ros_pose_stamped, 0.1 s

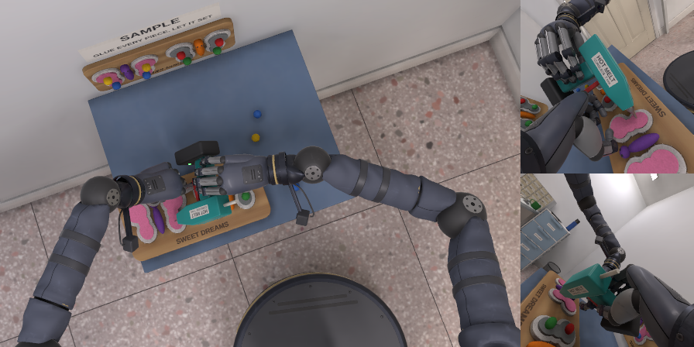R 489 226 908, 14 71 -69, -16 71 69, 22, tips 15 27 125, 21 64 125, 4 63 125, -12 62 122, -28 60 109. L 487 310 826, 0 0 -100, -22 97 0, 14, tips 17 -27 107, 17 -67 108, 6 -44 74, -10 -41 66, -21 -40 59. Base. Camera 318 135 2164, 14 -2 -99, -13 -99 0
right_pose: {position: {x: 0.4893, y: 0.2259, z: 0.9082}, orientation: {x: -0.046, y: 0.919, z: 0.380, w: 0.098}}
right_gripper: {position: 0.0221}
right_thumb: {thumb_x: 0.0154, thumb_y: 0.0268, thumb_z: 0.1245}
right_index: {index_x: 0.0210, index_y: 0.0644, index_z: 0.1255}
right_middle: {middle_x: 0.0042, middle_y: 0.0633, middle_z: 0.1249}
right_ring: {ring_x: -0.0123, ring_y: 0.0615, ring_z: 0.1217}
right_little: {little_x: -0.0284, little_y: 0.0600, little_z: 0.1087}
left_pose: {position: {x: 0.4873, y: 0.3099, z: 0.8261}, orientation: {x: 0.112, y: -0.994, z: 0.002, w: 0.000}}
left_gripper: {position: 0.0137}
left_thumb: {thumb_x: 0.0174, thumb_y: -0.0268, thumb_z: 0.1065}
left_index: {index_x: 0.0174, index_y: -0.0673, index_z: 0.1081}
left_middle: {middle_x: 0.0063, middle_y: -0.0437, middle_z: 0.0737}
left_ring: {ring_x: -0.0096, ring_y: -0.0405, ring_z: 0.0657}
left_little: {little_x: -0.0214, little_y: -0.0395, little_z: 0.0590}
base: {forward: 0.0000, left: 0.0000, turn_left: 0.000}

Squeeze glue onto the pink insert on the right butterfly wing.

right_pose: {position: {x: 0.4883, y: 0.2255, z: 0.9089}, orientation: {x: -0.046, y: 0.918, z: 0.381, w: 0.101}}
right_gripper: {position: 0.0069}
right_thumb: {thumb_x: 0.0143, thumb_y: 0.0605, thumb_z: 0.1106}
right_index: {index_x: 0.0202, index_y: 0.0482, index_z: 0.1194}
right_middle: {middle_x: 0.0046, middle_y: 0.0560, middle_z: 0.1218}
right_ring: {ring_x: -0.0111, ring_y: 0.0568, ring_z: 0.1200}
right_little: {little_x: -0.0273, little_y: 0.0584, little_z: 0.1080}
left_pose: {position: {x: 0.4874, y: 0.2994, z: 0.8372}, orientation: {x: 0.111, y: -0.994, z: 0.001, w: 0.000}}
left_gripper: {position: 0.0134}
left_thumb: {thumb_x: 0.0174, thumb_y: -0.0269, thumb_z: 0.1065}
left_middle: {middle_x: 0.0060, middle_y: -0.0437, middle_z: 0.0738}
left_ring: {ring_x: -0.0096, ring_y: -0.0406, ring_z: 0.0664}
left_little: {little_x: -0.0208, little_y: -0.0396, little_z: 0.0589}
